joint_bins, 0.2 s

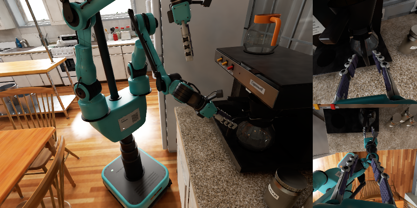R joints -22 14 71 2 78 -9, 538 29 483, 18 10 -98, 50 -86 0, 44. L joints -22 37 132 -50 71 76, 695 116 193, 57 56 -61, 71 -71 0, 47. Torso joints 248. Camera 864 -482 643, -61 60 -52, 73 68 -7

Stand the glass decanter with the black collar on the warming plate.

128 128 128 128 128 128 96 116 119 128 126 137 136 124 128
